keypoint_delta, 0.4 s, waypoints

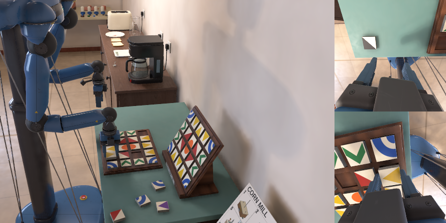R -244 1014 1370, 0 100 0, -97 0 -24, 49. L -363 928 1752, -1 100 0, 3 0 -100, 66. Base. Camera 1059, 2 49 87, 100 -4 0

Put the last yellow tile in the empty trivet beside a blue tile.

R499512500492500498511500503 L500500500 B500500500
